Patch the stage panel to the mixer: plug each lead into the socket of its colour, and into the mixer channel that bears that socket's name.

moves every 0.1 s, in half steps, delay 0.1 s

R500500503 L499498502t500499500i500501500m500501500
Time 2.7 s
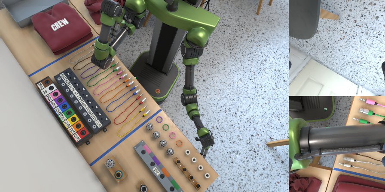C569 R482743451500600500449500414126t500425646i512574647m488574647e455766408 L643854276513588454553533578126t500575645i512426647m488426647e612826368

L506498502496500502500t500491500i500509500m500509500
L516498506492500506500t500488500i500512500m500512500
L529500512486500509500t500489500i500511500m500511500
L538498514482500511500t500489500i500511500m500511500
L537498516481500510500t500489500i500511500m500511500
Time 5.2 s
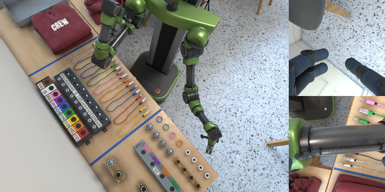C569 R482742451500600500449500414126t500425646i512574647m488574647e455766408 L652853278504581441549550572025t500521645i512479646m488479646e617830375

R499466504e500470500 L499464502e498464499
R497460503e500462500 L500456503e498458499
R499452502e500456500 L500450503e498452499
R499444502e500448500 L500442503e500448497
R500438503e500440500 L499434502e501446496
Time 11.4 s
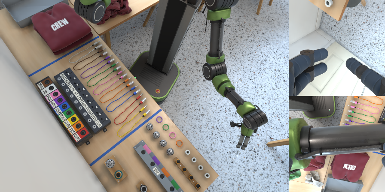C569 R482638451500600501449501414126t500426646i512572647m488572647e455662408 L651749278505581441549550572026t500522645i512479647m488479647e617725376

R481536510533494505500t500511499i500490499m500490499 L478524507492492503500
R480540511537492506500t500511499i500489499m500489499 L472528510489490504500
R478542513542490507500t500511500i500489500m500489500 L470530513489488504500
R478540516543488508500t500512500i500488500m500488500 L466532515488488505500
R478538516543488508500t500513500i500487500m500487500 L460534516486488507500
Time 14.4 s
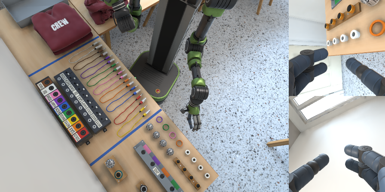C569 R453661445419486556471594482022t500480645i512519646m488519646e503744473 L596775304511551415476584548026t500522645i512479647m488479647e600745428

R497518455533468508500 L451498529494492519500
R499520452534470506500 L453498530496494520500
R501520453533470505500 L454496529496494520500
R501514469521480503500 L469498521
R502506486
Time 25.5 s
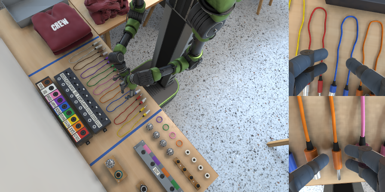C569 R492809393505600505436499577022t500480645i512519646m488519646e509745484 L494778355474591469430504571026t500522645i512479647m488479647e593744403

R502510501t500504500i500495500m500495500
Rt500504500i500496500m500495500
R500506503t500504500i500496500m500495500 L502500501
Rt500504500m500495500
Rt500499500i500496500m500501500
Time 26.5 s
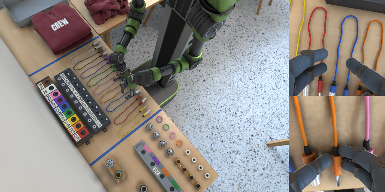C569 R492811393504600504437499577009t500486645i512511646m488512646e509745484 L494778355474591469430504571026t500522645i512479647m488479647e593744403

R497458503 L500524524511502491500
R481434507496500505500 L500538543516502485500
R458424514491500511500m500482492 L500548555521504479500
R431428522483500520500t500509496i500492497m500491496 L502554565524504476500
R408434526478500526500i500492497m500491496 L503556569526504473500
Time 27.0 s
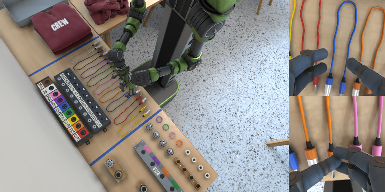C569 R489802394502600503437499577000t500497640i512503643m488503643e510745486 L494784361482596477431504573026t500522645i512479647m488479647e592744401

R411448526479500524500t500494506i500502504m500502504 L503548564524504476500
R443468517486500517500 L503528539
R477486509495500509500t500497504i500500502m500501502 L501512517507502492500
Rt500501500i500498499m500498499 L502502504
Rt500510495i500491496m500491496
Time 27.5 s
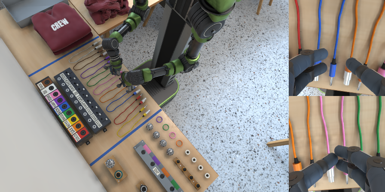C569 R474793398488599490437500577000t500493645i512505647m488505647e514745491 L495793372496599491434505575026t500522645i512479647m488479647e588745398

Rt500517491i500487494m500486494
R494494498497500503500t500512493i500491495m500490495 L502502507501500498500
R485484493492500509500t500499498i500503499m500503499 L503508515505498494500
R472470484487500515500t500487501i500514501m500514501 L503516527511498491500
R462458477482500521500t500484502i500517502m500517501 L504522535515496486500
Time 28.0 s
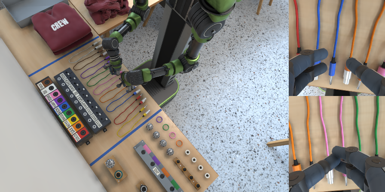C569 R473792398485598489437499577000t500496643i512503645m488502645e514745491 L496794373498600492434505575026t500522645i512479647m488479647e587745398

R454450473479500524500 L504524541516496485500
R453446475478500526500i500507501 L504522544516496485500
R459450477480500523500 L504518538515496486500
R468458482483500520500 L504514532512496489500
R479470490488500514500 L503510521509498492500
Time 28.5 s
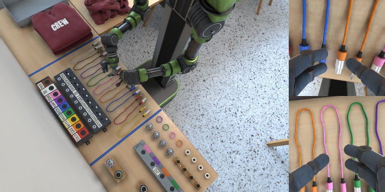C569 R463781392469592476437499578022t500480645i512519647m488519646e515744491 L497799381510600503432504573026t500522645i512479647m488479647e585745396

hold
hold
hold
L502502501
L502514501499502502500
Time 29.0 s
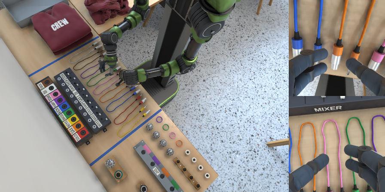C569 R460778391463589472437499578022t500480645i512519647m488519646e515744491 L497800384513599507432504573026t500522645i512479647m488479647e583745396

L503530503499506502500
L503542503499510502500
L502546501500510500500
L502540501
L502530501t500496500i500504500m500504500
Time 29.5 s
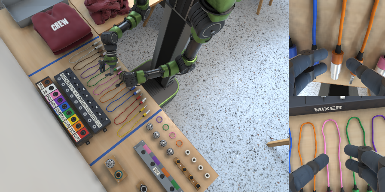C569 R460778391463589472437499578022t500480645i512519647m488519646e515744491 L497808384513599506436504576026t500522645i512479647m488479647e583745396

L502520501t500495500i500505500m500505500
L502512501t500495500i500505500m500505500
Lt500495500i500505500m500505500
Lt500495500i500505500m500505500
Lt500501500i500505500m500500499
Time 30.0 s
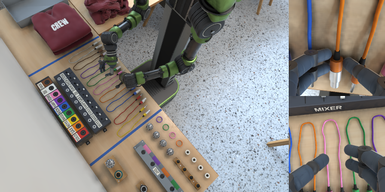C569 R460778391463589472437499578022t500480645i512519647m488519646e515744491 L497811384513599506436504577015t500516646i512485647m488484647e582745395

Lt500501500i500505500
Li500505500
Li500506500
Lm500499501
R497498503 L500500503i500507500
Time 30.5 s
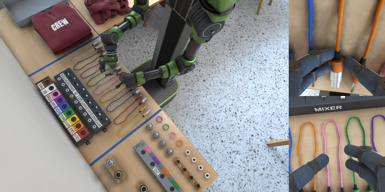C569 R460778391463589472437499578022t500480645i512519647m488519646e515744491 L497811384513599506436504577015t500518646i512488647m488484646e582745395

R484490515499500502500 L500480503t500499500i500503499
R467478532 L500458503t500491496i500508496m500505498
R447466555496500505500 L494432495497502503500t500483493i500512494m500511496
R431460570493500505500 L486418488493502508500t500486494i500510495m500509496
R421460582495500506500 L473412474488500514500t500490497i500510496m500505498
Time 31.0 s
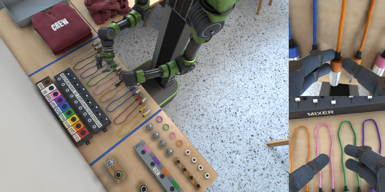C569 R454774397462588470437499578022t500480645i512519647m488519646e517744491 L496803384512599505436504577010t500515645i512490647m488485646e583745395

R414464587495500506500 L461412463487500518500t500489496i500512495m500507498
R409470590495500506500 L453412457484500521500t500487495i500514494m500508497
R407476592495500506500 L450412457483502520500t500485493i500515493m500510496
R406482593495500506500 L452410458482500521500t500483492i500517492m500512495
R407490592496500507500 L452410458482500521500t500481491i500518491m500513495
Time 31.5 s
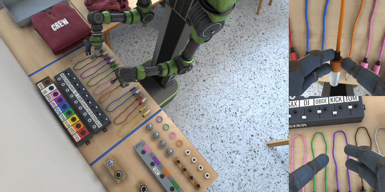C569 R435767417459584466436501577022t500480645i512519647m488519646e521744486 L487784375498600494436503577010t500514644i512490647m488485646e579745394

R410498591496502507500 L454408458483500520500
R415504585496502507500 L456408459483500520500t500482492
R431506570496500505500 L456408459483500520500
R448506553496500505500 L456408462483502520500
R470504532 L456406462483502520500
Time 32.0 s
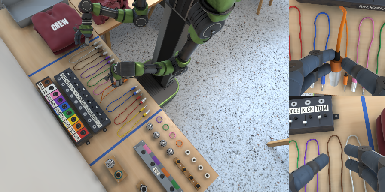C569 R417767435455581462436501577022t500480645i512519647m488519646e514745480 L475764366482597482436502577009t500514644i512490647m488486646e571745391

L459406462484500521500
L461404463484500521500
L462404464486500519500
L462402464484500518500
L462402464484500518500
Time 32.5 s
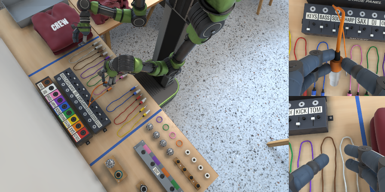C569 R414768438454580462437501577022t500480645i512519647m488519646e511745479 L465743358468590472436501577009t500514644i512490647m488486646e560744387

L464402466483500520500
L464402466484500518500
L465400467484500518500
L465400470484502518500
L467400471486502519500
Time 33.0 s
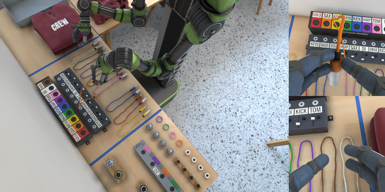C569 R414768438454581462437500577022t500480645i512519647m488519646e512745479 L456722350456581462436501577009t500514644i512490647m488486646e548740381

L468400475486500519500
L469402489486500519500
L474408509486500517500
L481426537488500514500
L490448560492500509500
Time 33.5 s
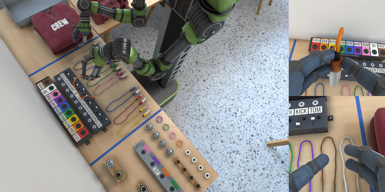C569 R414768438454581462437500577022t500480645i512519647m488519646e512745479 L449701348445570455436500577009t500514644i512490647m488486646e536734377

L498474575
L503490579497500503500
L506500579
L506504579
L506504579
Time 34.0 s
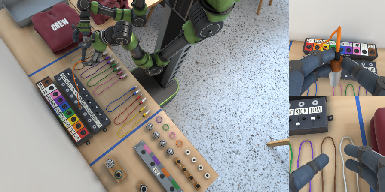C569 R414768438454581462437500577022t500480645i512519647m488519646e512745479 L448696364443567453436500577009t500514644i512490647m488486646e533734384

L507502577
L510502577
L514504576
L518506574t500483492i500519490m500514494
L519504567
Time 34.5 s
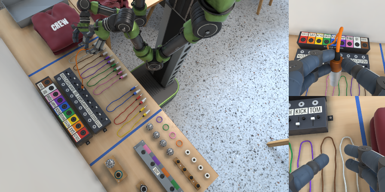C569 R414768438454581462437500577022t500480645i512519647m488519646e512745479 L450697381443567453436500577009t500514644i512490647m488486646e534735393

L516502546
hold
hold
hold
hold
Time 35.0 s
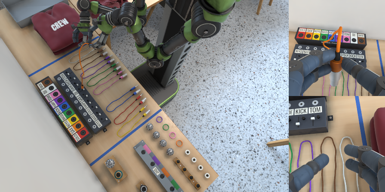C569 R414768438454581462437501577022t500480645i512519647m488519646e511745479 L452698388443567453436500577009t500514644i512490647m488486645e537736397

hold
L504498501
R504498501 L507498501
hold
hold
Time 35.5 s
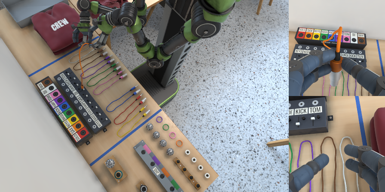C569 R414768438454581462437501577022t500480645i512519647m488519646e512745479 L453698388443567453436500577009t500514644i512490647m488486645e537736397

L503498500
hold
hold
hold
L513500522501500498500
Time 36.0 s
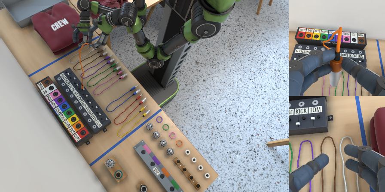C569 R414768438454581462437501577022t500480645i512519647m488519646e512745479 L453698388443567453436500577009t500514644i512490647m488486645e537736397

L521504542
L531506556
R503498500 L535506560
L538506557501500498500
L539506553
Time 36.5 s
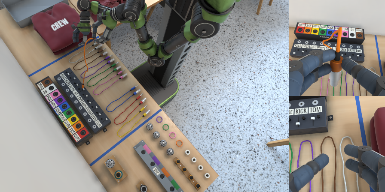C569 R414768438454581462437501577022t500480645i512519647m488519646e512745479 L458699398443568453436500577009t500514644i512490647m488486645e539737401

L540508548
L542508547503500500500
L542506547
L542506547501500498500
L540506548501500498500
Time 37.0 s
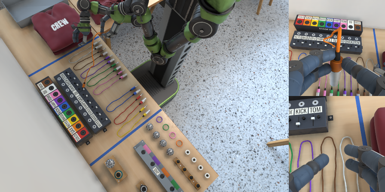C569 R414768438454581462437501577022t500480645i512519647m488519646e512745479 L466701408444569454436499577009t500514644i512490647m488486645e545739406

L540508548
L542512547503500497500
L540516545
L538522541503500497500t500481491i500517492m500513495
L534528537
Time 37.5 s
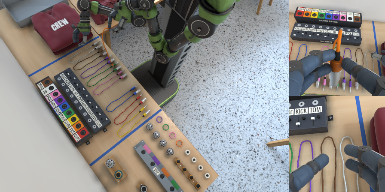C569 R414768438454581462437501577022t500480645i512519647m488519646e512745479 L475704418445571455436500577009t500514644i512490647m488486645e551740409

L528538529503500497500
L520546520503500497500
L514552512503500497500
L507554504503500497500
L501556498504500495500
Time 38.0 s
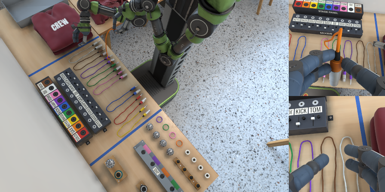C569 R414768438454581462437501577022t500480645i512519647m488519646e511745479 L479713423447572456436500577009t500514644i512490647m488486645e560743406

L495558490
L487562481505502497500
L482562471505502497500
L475560462505500497500
L470558455504500495500
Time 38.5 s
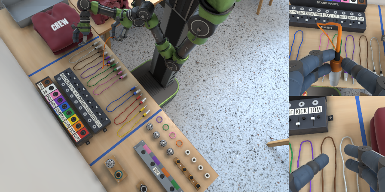C569 R414768438454581462437501577022t500480645i512519647m488519646e512745479 L477727420449576459437500577009t500514644i512490647m488486645e569745399

L467558453504500495500
L467556453504500495500
L470558450504500495500
L471556448505500494500
L475558444505500494500
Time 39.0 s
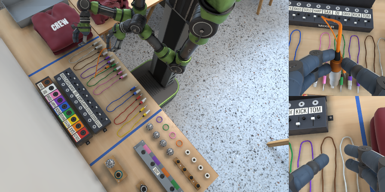C569 R414768438454581462437501577022t500480645i512519647m488519646e512745479 L469740410453579461436500577009t500514644i512490647m488486645e573745395

L477558441505500494500
L484560436507500495500
L488558431508500494500
L495558427508500491500
L497556424508500491500
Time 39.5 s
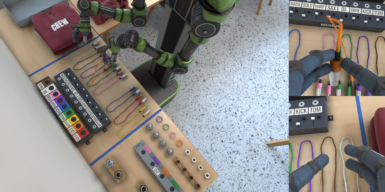C569 R414768438454581462437500577022t500480645i512519647m488519646e512745479 L463753396457583465436500577009t500514644i512490647m488486645e575745394

L500556423508500491500
L502554425507500492500
L502548433507500492500
L503538444505500494500
L503524466
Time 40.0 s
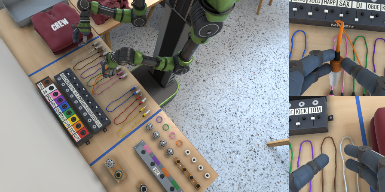C569 R414768438454581462437500577022t500480645i512519647m488519646e512745479 L463765380463588470436500577009t500514644i512490647m488486645e575745393

L503510484501500498500
hold
L502498501
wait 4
L500498500
hold
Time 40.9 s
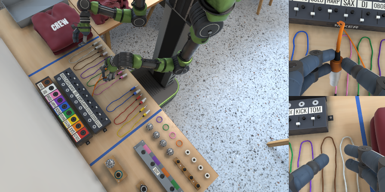C569 R414768438454581462437500577022t500480645i512519647m488519646e512745479 L463767377464589471436500577009t500514644i512490647m488486645e575745393

hold
hold
R518508489507496495500
R537518476514492491500
R558530463520486486500
R573540455526480483500
